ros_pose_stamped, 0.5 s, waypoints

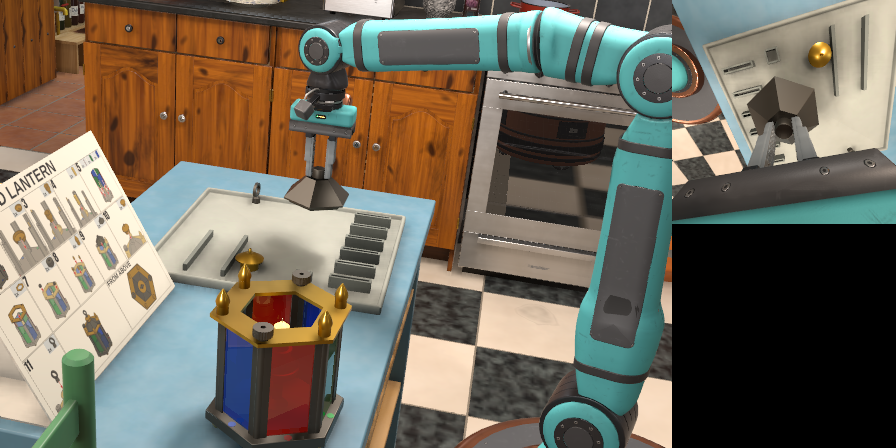R 488 -355 189, 0 -1 -100, 93 -37 0, 23. Camera 789 1118 731, -21 -89 -39, -98 19 8
pose: {position: {x: 0.4876, y: -0.3546, z: 0.1885}, orientation: {x: 0.829, y: 0.559, z: -0.003, w: 0.002}}
gripper: {position: 0.0234}

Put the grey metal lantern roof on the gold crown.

pose: {position: {x: 0.5428, y: -0.1499, z: 0.2468}, orientation: {x: 0.837, y: 0.547, z: 0.002, w: -0.003}}
gripper: {position: 0.0001}
